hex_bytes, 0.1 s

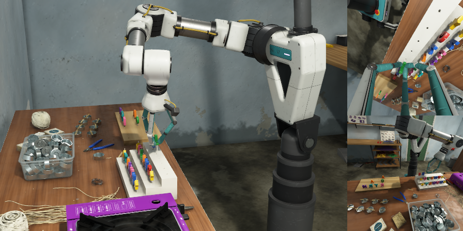R -61 533 1343, -6 94 34, -97 3 -24, 4, tips 0 -16 198, 5 2 199, -3 2 199. Base. Camera 647, 0 31 95, 100 0 0

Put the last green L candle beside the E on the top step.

7FC80281D7CC7F2813F76800800800800800800800800800800800800
